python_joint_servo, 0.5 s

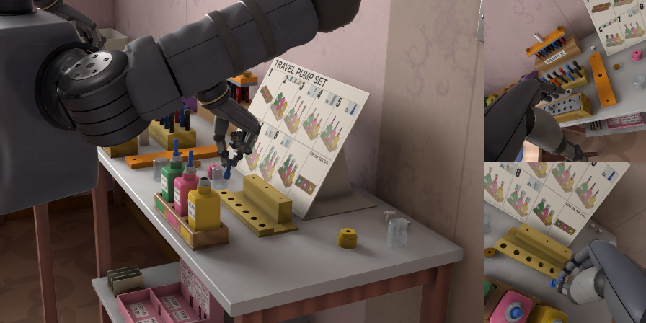R joints 116 28 -118 131 -111 77 -52, 423 -81 962, -8 12 -99, 93 -35 -12, 0, tips 15 39 124, 18 56 125, 7 44 64, -10 41 57, -21 41 52. L joints 0 73 35 130 77 -96 29, 397 395 1081, 0 0 -100, -100 0 0, 96, tips 15 12 123, 21 -106 124, 4 -106 125, -13 -107 122, -28 -104 102. Torso joints 671. Base. Camera -428 -1013 1413, 65 68 -34, 73 -68 1
right.servo_j([2.032, 0.490, -2.053, 2.290, -1.934, 1.339, -0.905])
right.gripper.move(0.000)
right.move_thumb(0.015, 0.039, 0.124)
right.move_index(0.018, 0.056, 0.125)
right.move_middle(0.007, 0.044, 0.064)
right.move_ring(-0.010, 0.041, 0.057)
right.move_little(-0.021, 0.041, 0.052)
left.servo_j([-0.005, 1.276, 0.607, 2.267, 1.351, -1.671, 0.511])
left.gripper.move(0.096)
left.move_thumb(0.015, 0.012, 0.123)
left.move_index(0.021, -0.106, 0.124)
left.move_middle(0.004, -0.106, 0.125)
left.move_ring(-0.013, -0.107, 0.122)
left.move_little(-0.028, -0.104, 0.102)
torso.move(0.671)
base.move(0.000, 0.000, 0.000)

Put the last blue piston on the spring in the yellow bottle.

right.servo_j([2.107, 0.538, -1.936, 2.306, -1.451, 1.438, -0.641])
right.move_thumb(0.017, 0.052, 0.119)
right.move_index(0.019, 0.042, 0.120)
right.move_middle(0.007, 0.045, 0.062)
right.move_ring(-0.010, 0.043, 0.055)
right.move_little(-0.021, 0.041, 0.051)
left.servo_j([-0.004, 1.279, 0.605, 2.265, 1.352, -1.669, 0.511])
